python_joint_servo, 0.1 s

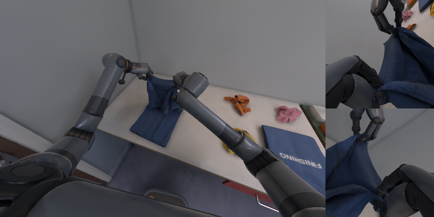R joints 41 23 -45 107 8 -70 25, 633 22 1062, 45 -7 -89, 75 57 33, 0, tips 18 45 120, 25 61 125, 6 61 126, -13 54 121. L joints 31 33 -2 100 63 -72 -46, 675 223 1063, 44 -8 -89, -41 87 -28, 0, tips 18 -45 121, 25 -60 125, 6 -59 125, -13 -52 121. Torso joints 699. Base. Head 11 49. Camera 127 16 1451, 65 13 -75, 20 -98 0
right.servo_j([0.722, 0.410, -0.778, 1.869, 0.136, -1.219, 0.437])
right.gripper.move(0.000)
right.move_thumb(0.018, 0.045, 0.120)
right.move_index(0.025, 0.061, 0.125)
right.move_middle(0.006, 0.061, 0.126)
right.move_ring(-0.013, 0.054, 0.121)
left.servo_j([0.533, 0.583, -0.041, 1.740, 1.096, -1.258, -0.805])
left.gripper.move(0.000)
left.move_thumb(0.018, -0.045, 0.121)
left.move_index(0.025, -0.060, 0.125)
left.move_middle(0.006, -0.059, 0.125)
left.move_ring(-0.013, -0.052, 0.121)
torso.move(0.699)
base.move(0.000, 0.000, 0.000)
head.move(0.200, 0.851)

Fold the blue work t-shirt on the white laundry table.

right.servo_j([0.657, 0.423, -0.845, 1.950, 0.020, -1.226, 0.496])
right.move_thumb(0.022, 0.072, 0.105)
right.move_index(0.023, 0.038, 0.115)
right.move_middle(0.006, 0.047, 0.119)
left.servo_j([0.402, 0.586, -0.001, 1.872, 1.095, -1.236, -0.818])
left.move_thumb(0.022, -0.072, 0.105)
left.move_index(0.023, -0.036, 0.115)
left.move_middle(0.006, -0.048, 0.119)
